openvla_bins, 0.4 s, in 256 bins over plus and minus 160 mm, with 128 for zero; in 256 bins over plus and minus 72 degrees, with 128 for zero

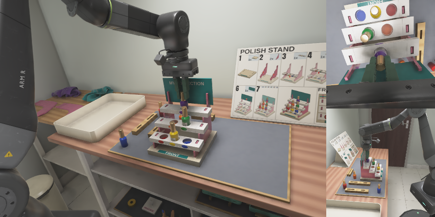R 68 -46 675, 16 90 41, -81 -12 57, 16. Base. Camera 436, -16 -90 -41

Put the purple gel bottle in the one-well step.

128 127 128 128 128 128 62 128 128 128
